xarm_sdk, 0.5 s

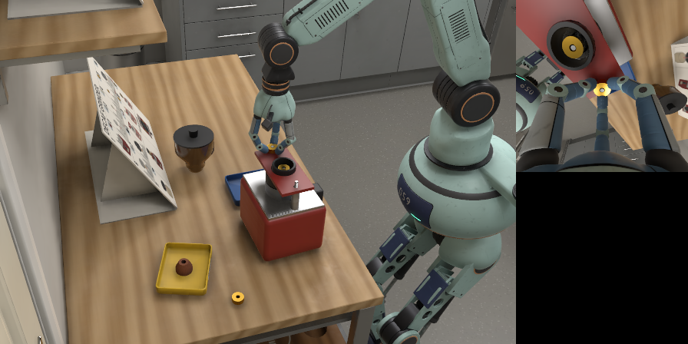R 424 -81 216, 0 -1 -100, 44 -90 1, 19, tips 0 -17 146, 16 8 146, -15 9 146. Base. Camera 895 928 1002, -31 -73 -61, -92 38 2
arm.set_servo_cartesian([424.0, -81.3, 215.9, 179.6, 0.2, 25.9])
arm.set_gripper_position(114)
arm.move_thumb(0.0, -17.5, 146.0)
arm.move_index(15.7, 8.3, 146.4)
arm.move_middle(-14.7, 9.4, 146.0)
base.move(0.0, 0.0, 0.0)

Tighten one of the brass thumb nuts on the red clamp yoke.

arm.set_servo_cartesian([424.6, -81.4, 216.8, 179.6, -0.5, -39.6])
arm.set_gripper_position(25)
arm.move_thumb(0.0, -3.5, 139.0)
arm.move_index(-6.0, -0.5, 134.5)
arm.move_middle(1.7, -3.8, 134.8)
base.move(-0.1, 0.0, 0.0)
